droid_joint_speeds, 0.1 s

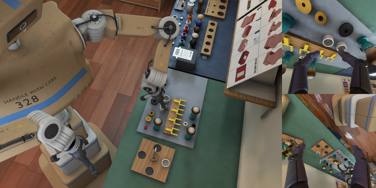R joints 115 1 -109 107 -54 11 34, 325 1 273, 6 21 -98, -97 25 0, 126, tips 0 -74 146, 0 74 147. L joints 74 62 -117 116 -67 -46 118, 279 476 76, 18 37 -91, -89 45 1, 50, tips 0 34 146, 0 -33 147. Torso joints 615. Base. Camera 661 -63 1151, -39 38 -84, 66 75 2

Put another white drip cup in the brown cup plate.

[0.00, 0.00, 0.00, 0.00, 0.00, 0.00, 0.00, 0.00, 0.000, 0.000, 0.000, 0.000, 0.000, 0.000, -0.01, -0.01, 0.00, 0.03, -0.02, -0.02, 0.04, 0.60, 0.000, 0.000, 0.000, 0.000, 0.000, 0.000, 0.000, 0.000, 0.000, 0.00]
